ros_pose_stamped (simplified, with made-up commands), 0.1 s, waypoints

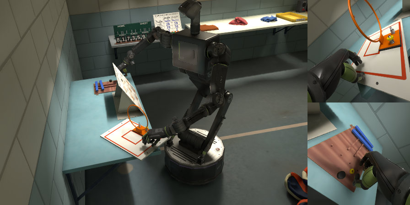R 162 -688 749, -5 -11 -99, 91 -40 0, 17, tips 17 25 106, 17 69 108, 6 43 74, -10 40 66, -21 39 59. L 630 137 739, 26 -31 -91, -57 71 -41, 30, tips 15 -25 124, 24 -69 125, 6 -70 125, -10 -40 66, -22 -39 59. Base. Camera 1428 1037 1724, -59 -62 -51, -70 71 -6
right_pose: {position: {x: 0.1617, y: -0.6882, z: 0.7489}, orientation: {x: 0.837, y: 0.545, z: -0.048, w: 0.032}}
right_gripper: {position: 0.0165}
right_thumb: {thumb_x: 0.0171, thumb_y: 0.0247, thumb_z: 0.1063}
right_index: {index_x: 0.0172, index_y: 0.0691, index_z: 0.1080}
right_middle: {middle_x: 0.0062, middle_y: 0.0433, middle_z: 0.0743}
right_ring: {ring_x: -0.0101, ring_y: 0.0402, ring_z: 0.0658}
right_little: {little_x: -0.0213, little_y: 0.0387, little_z: 0.0593}
left_pose: {position: {x: 0.6298, y: 0.1366, z: 0.7388}, orientation: {x: -0.324, y: 0.922, z: -0.197, w: 0.074}}
left_gripper: {position: 0.0296}
left_thumb: {thumb_x: 0.0149, thumb_y: -0.0248, thumb_z: 0.1242}
left_index: {index_x: 0.0240, index_y: -0.0693, index_z: 0.1253}
left_middle: {middle_x: 0.0065, middle_y: -0.0695, middle_z: 0.1250}
left_ring: {ring_x: -0.0100, ring_y: -0.0403, ring_z: 0.0657}
left_little: {little_x: -0.0216, little_y: -0.0391, little_z: 0.0595}
base: {forward: 0.0000, left: 0.0000, turn_left: 0.000}

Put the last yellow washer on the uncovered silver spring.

right_pose: {position: {x: 0.1605, y: -0.6882, z: 0.7298}, orientation: {x: 0.836, y: 0.546, z: -0.048, w: 0.033}}
right_gripper: {position: 0.0164}
right_thumb: {thumb_x: 0.0170, thumb_y: 0.0246, thumb_z: 0.1066}
right_index: {index_x: 0.0172, index_y: 0.0691, index_z: 0.1079}
right_middle: {middle_x: 0.0063, middle_y: 0.0435, middle_z: 0.0734}
right_ring: {ring_x: -0.0103, ring_y: 0.0406, ring_z: 0.0649}
right_little: {little_x: -0.0210, little_y: 0.0388, little_z: 0.0593}
left_pose: {position: {x: 0.6268, y: 0.1371, z: 0.7307}, orientation: {x: -0.320, y: 0.924, z: -0.195, w: 0.073}}
left_gripper: {position: 0.0420}
left_thumb: {thumb_x: 0.0160, thumb_y: -0.0122, thumb_z: 0.1253}
left_index: {index_x: 0.0240, index_y: -0.0695, index_z: 0.1253}
left_middle: {middle_x: 0.0064, middle_y: -0.0697, middle_z: 0.1251}
left_ring: {ring_x: -0.0101, ring_y: -0.0404, ring_z: 0.0658}
left_little: {little_x: -0.0213, little_y: -0.0391, little_z: 0.0595}
base: {forward: -0.0005, left: -0.0001, turn_left: 0.000}
